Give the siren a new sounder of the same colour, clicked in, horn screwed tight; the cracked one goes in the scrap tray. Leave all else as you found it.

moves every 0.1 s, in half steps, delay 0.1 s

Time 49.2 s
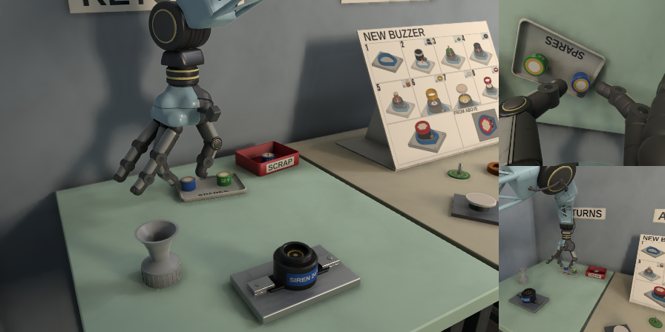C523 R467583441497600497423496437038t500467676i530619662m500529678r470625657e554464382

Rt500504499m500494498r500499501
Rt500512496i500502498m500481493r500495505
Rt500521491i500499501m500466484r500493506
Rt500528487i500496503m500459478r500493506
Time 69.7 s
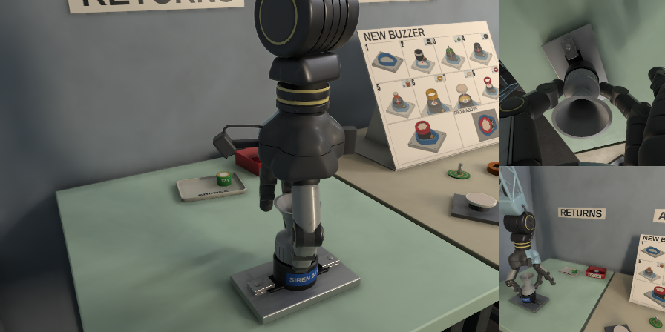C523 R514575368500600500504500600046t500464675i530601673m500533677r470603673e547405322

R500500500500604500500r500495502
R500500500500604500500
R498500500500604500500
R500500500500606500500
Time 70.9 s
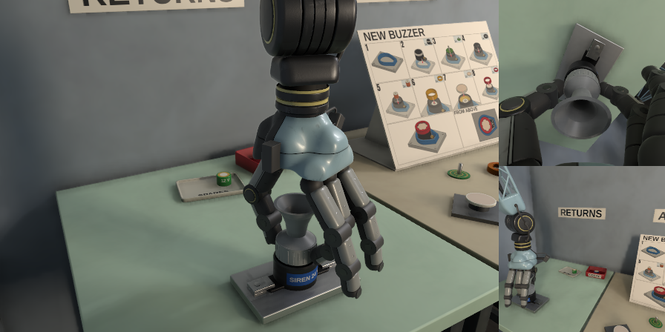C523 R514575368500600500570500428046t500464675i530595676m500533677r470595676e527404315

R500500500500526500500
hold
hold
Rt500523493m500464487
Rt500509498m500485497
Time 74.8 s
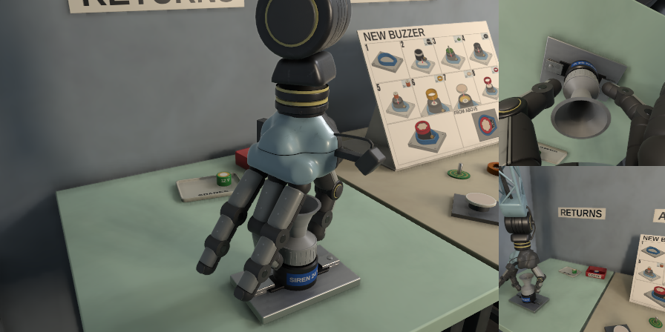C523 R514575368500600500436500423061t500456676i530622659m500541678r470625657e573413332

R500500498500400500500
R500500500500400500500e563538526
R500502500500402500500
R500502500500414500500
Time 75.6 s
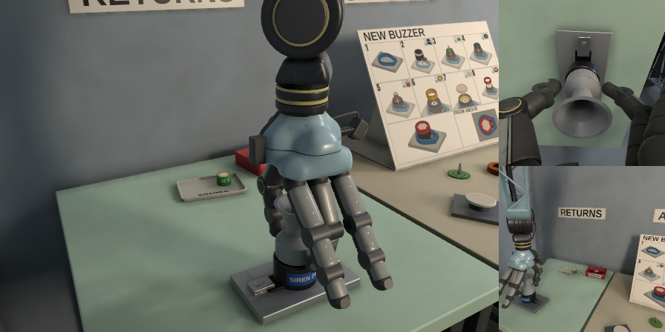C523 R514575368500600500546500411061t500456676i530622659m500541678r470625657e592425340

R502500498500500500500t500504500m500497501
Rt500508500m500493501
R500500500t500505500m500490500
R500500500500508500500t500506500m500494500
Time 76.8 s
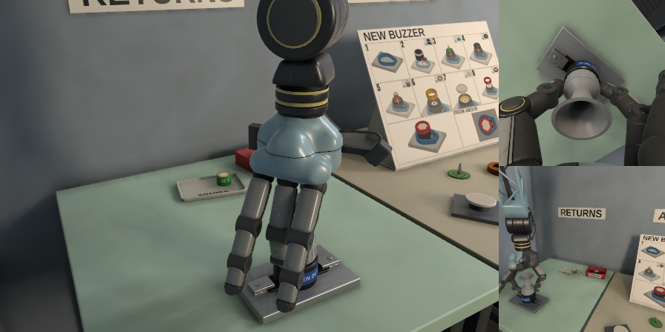C523 R514575368500600500448500415046t500464675i530613667m500534678r470615665e575414333

R500500500500604500500i500496503r500492505
R500500500500604500500i500498501r500492505
R500500500500606500500r500492505
R500500500500606500500
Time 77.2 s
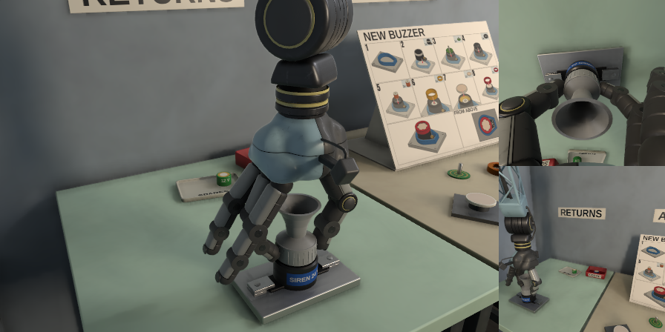C523 R514575368500600500403500475046t500464675i530606672m500534677r470605671e564409329

R500500500500606502500
R500500500500606502500
R500500500500604500500
R500500500498604500500
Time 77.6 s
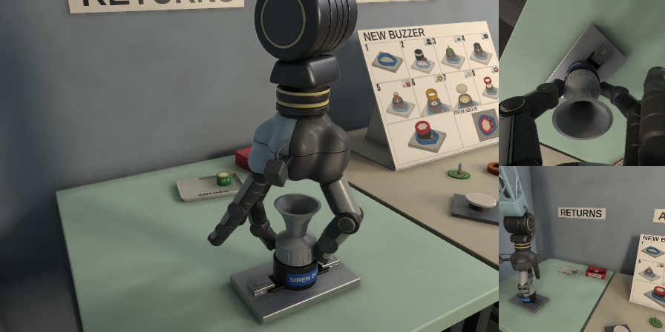C523 R514575368500600500414500551046t500465675i530603673m500534678r470599675e554406325

R500500500500606500500e468494489
R500500500500606500500
R500500500500606500500
R500500500500606502500
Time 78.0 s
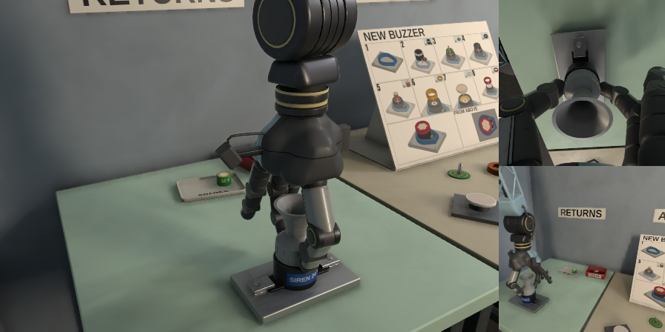C523 R514575368500600500475500597046t500465675i530603673m500534678r470599675e546405322

R500500500500604500500
R500500500500604500500
R500500500500606500500
R500500500500606500500
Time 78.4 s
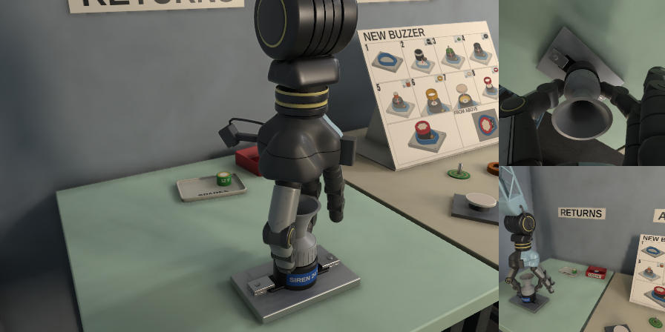C523 R514575368500600500550500587046t500465675i530603674m500534677r470599675e538404320

R500500500500604500500
R500500500500604500500e474500491
R500500500500606500500
R500500500500606500500
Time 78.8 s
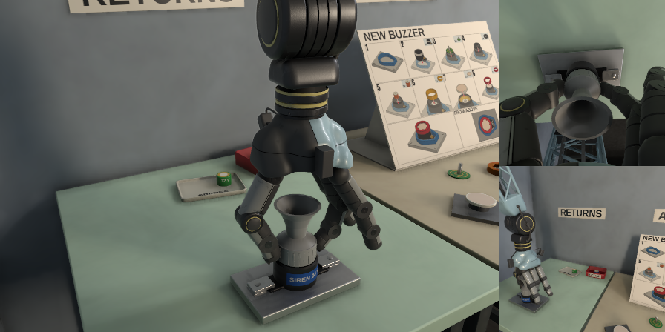C523 R514576368500600500597500526046t500464675i530603674m500534677r470599675e532404317

R500500500500600500500
R500500500500594500500
R502500502500580500500
R502500502500566502500
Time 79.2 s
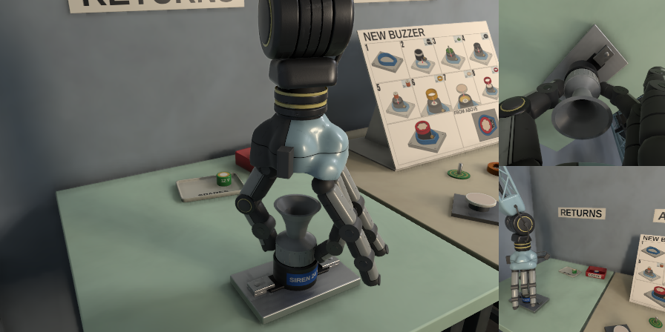C523 R514576368500600500590500456045t500465675i530603674m500534677r470599675e525404315

R502500504502546502500
R506500508502524500500
hold
R506500506500510500500
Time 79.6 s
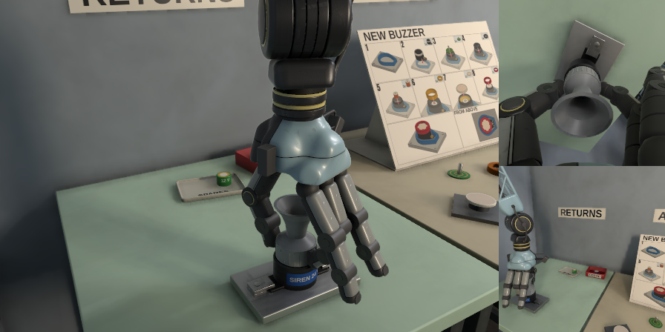C523 R513576367500600500574500433045t500465675i530603674m500533677r470599675e522404314

Rt500528491m500458483
R504500506500504500500t500514497i500502499m500479494
R504502506500498500500t500500499i500501500m500499500
R504502506500496500500t500499500m500501500
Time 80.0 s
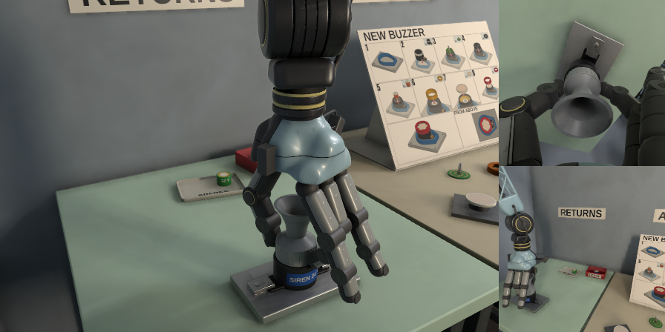C523 R513576367500600500574500433045t500464675i530603674m500534678r470599675e522404314

hold
Rt500499500i500499501
Rt500499500i500501499m500501500r500503498
Rt500495500i500505497m500505500r500506497
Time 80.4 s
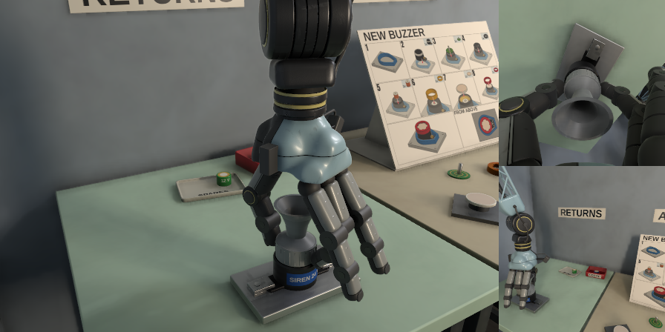C523 R514576368500600500575499434050t500463675i530603673m500536678r470599675e522405314

R502500500t500490500i500513491m500509500r500514491
R502494500t500488500i500516488m500512500r500517488
R500482500t500488500m500511500r500515488
R500464500i500508494r500511491
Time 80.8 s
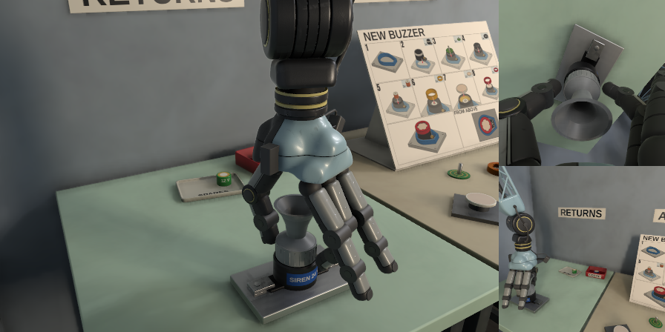C523 R514575368500600500575500434066t500455675i530612667m500544678r470612667e523404314

R500448498r500507494
R500428498
R500412500500502500500i500505496r500503498
R500406500i500505496
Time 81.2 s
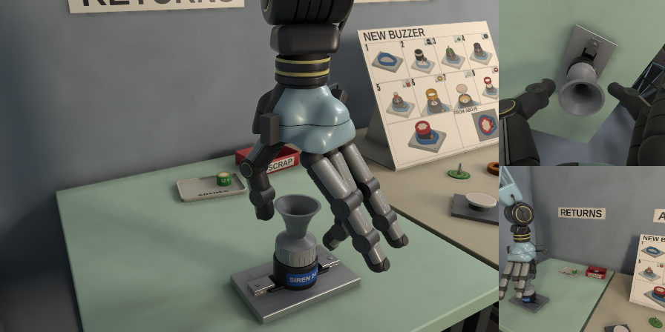C523 R514565368500600500575500434080t500447675i530618663m500551678r470623658e527400304

R500410500500500500500t500499501i500505495
R500422500
R502438500i500504496
R500460500
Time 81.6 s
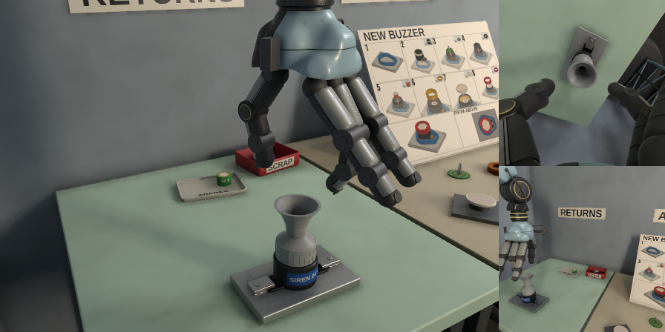C523 R514546368500600501575500434081t500446676i530621661m500551678r470625657e537395289

Ri500505496
Ri500505496
Ri500503497
hold
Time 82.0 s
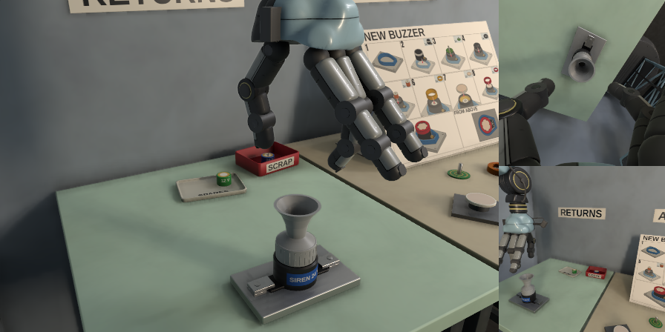C523 R514541368500600500575500434081t500446676i530624658m500551678r470625657e539395286

hold
Ri500503497
Ri500504496
hold
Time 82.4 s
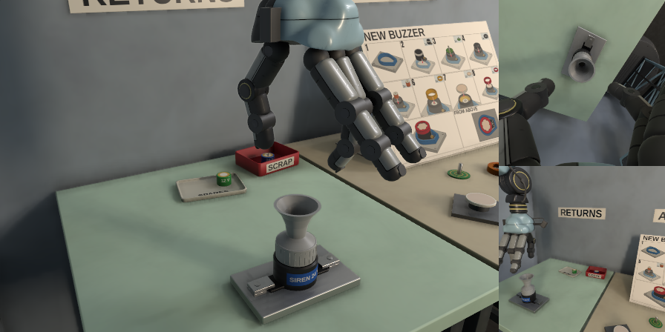C523 R514541368500600500575500434081t500446676i530622660m500551678r470625657e539395286

hold
hold
hold
hold
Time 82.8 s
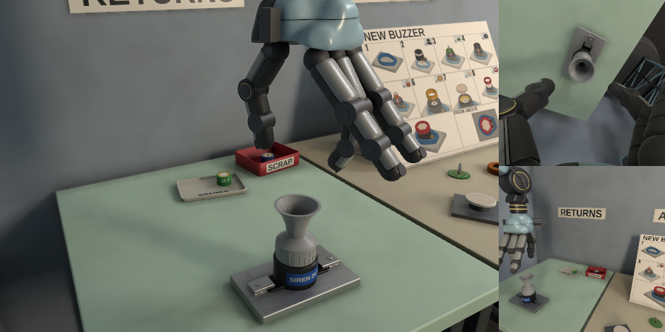C523 R514541368500600500575500434081t500446676i530622660m500551678r470625657e539395286

hold
hold
hold
hold
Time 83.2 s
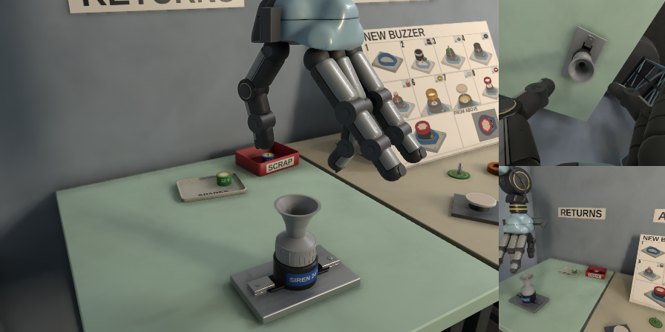C523 R514541368500600500575500434081t500446676i530622660m500551678r470625657e539395286

done
